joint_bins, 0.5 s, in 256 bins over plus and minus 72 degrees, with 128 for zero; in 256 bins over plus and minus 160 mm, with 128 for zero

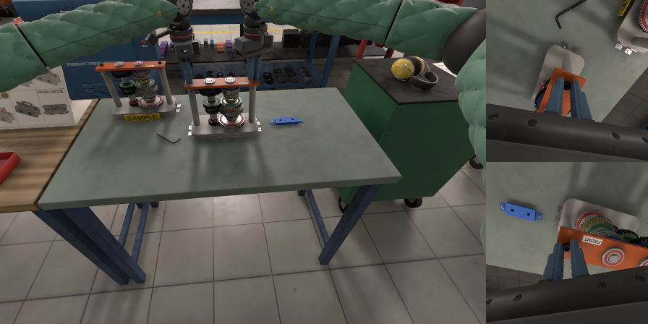R joints 97 32 -93 86 -84 90 -154, 885 -114 214, 0 0 -100, -47 88 0, 12. L joints 91 30 -85 85 -90 95 155, 886 98 214, 0 0 -100, 98 18 0, 12. Torso joints 635. Base. Head -6 45. Camera 147 -8 575, 69 -7 -72, -10 -100 0

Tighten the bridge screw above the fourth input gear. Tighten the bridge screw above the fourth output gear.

130 128 126 128 129 126 201 0 128 128 129 128 128 129 55 1 128 128 128 128 128 128
